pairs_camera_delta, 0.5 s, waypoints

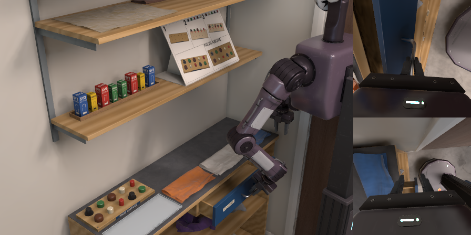R 546 69 2193, 9 84 53, 77 28 -58, 43. L 367 355 2005, -39 60 70, 66 71 -25, 10. Base. Camera 1966, -1 -89 -45

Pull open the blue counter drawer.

R: position x=+0 y=+0 z=+0 rotation rx=+0.0 ry=+0.0 rz=+0.1 | L: position x=+74 y=+27 z=-57 rotation rx=-0.7 ry=+0.3 rz=+0.2 grip=-10 | base forward=+0 left=+0 turn_left=+0.0
